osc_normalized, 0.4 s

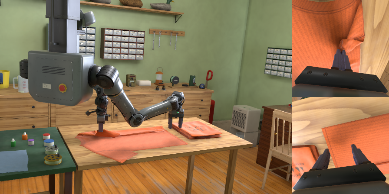R 493 -564 111, 0 0 -100, -66 75 0, 69. L 323 -92 66, 20 9 -98, 89 39 22, 3. Base. Camera -1396 -862 692, 94 26 -20, 28 -96 7

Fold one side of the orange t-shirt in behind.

[0.000, 0.000, 0.000, 0.000, 0.000, 0.000, -0.46, 0.111, 0.110, 0.197, -0.035, 0.089, 0.013, 0.98, 0.000, 0.000, 0.000]
